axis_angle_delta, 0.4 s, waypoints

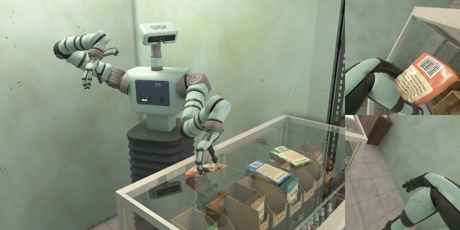R 372 -138 253, 0 0 -100, 100 0 0, 81, tips 13 -10 103, 18 89 104, 3 90 105. L 595 430 47, 13 24 -96, -93 37 -3, 65, tips 13 0 105, 18 -78 106, 4 -79 105. Camera 1504 662 530, -89 -34 -31, -35 94 -3

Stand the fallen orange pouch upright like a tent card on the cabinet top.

right position: 0.0 0.0 0.0; rotation: 0.26 -0.97 -0.01 0.1
left position: 0.2 -0.6 2.0; rotation: 0.91 -0.37 -0.17 16.4; gripper: 5.0; thumb: 0.0 -0.4 0.0; index: 0.0 0.2 0.0; middle: 0.0 0.1 0.0
